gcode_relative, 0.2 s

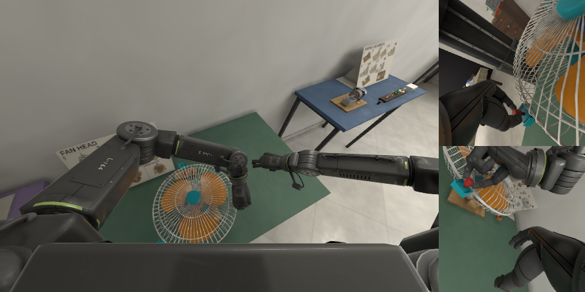R 423 -191 212, 32 2 -95, 24 97 10, 61, tips 13 3 105, 20 76 106, 6 76 105, -8 34 55, -18 33 50. L 277 -86 194, -3 -29 -96, 100 -8 0, 4, tips 14 -28 105, 13 -51 105, 6 -37 55, -8 -35 49, -18 -35 45. Base. Head 0 54. Camera 127 -2 789, 58 0 -81, 0 -100 0

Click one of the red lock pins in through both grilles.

T1 G91 G1 X0.0 Y0.0 Z0.0 A0.0 B0.0 C0.0 S61.2
T2 G91 G1 X-0.7 Y-0.3 Z-3.5 A0.0 B0.0 C0.0 S0.0
